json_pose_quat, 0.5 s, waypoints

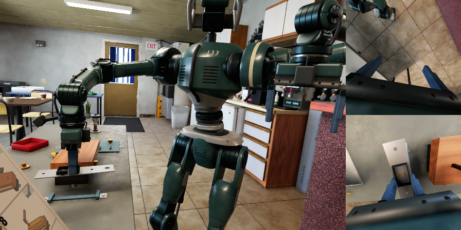R 565 -115 105, 0 0 -100, -52 -86 0, 35. L 328 392 302, 0 0 -100, 0 100 0, 110. Base. Camera 843 443 373, -78 -60 -17, -61 79 7
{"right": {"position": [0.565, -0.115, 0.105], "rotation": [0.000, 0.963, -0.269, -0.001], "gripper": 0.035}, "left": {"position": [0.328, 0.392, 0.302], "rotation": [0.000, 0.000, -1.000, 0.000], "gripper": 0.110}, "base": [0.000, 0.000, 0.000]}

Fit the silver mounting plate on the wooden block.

{"right": {"position": [0.549, -0.141, 0.191], "rotation": [-0.002, 0.925, -0.380, -0.003], "gripper": 0.000}, "left": {"position": [0.327, 0.392, 0.302]}}
